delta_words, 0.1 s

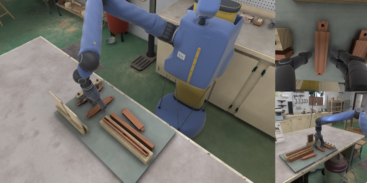R -253 844 606, 11 99 7, -73 3 68, 57, tips 0 -40 177, 15 39 178, -15 39 179. Base. Camera 890, -2 77 64, 100 3 0

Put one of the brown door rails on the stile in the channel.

R right 1 down 2 away 1 tipleft 1 close 9t500505500i500495500m500494500 B500500500
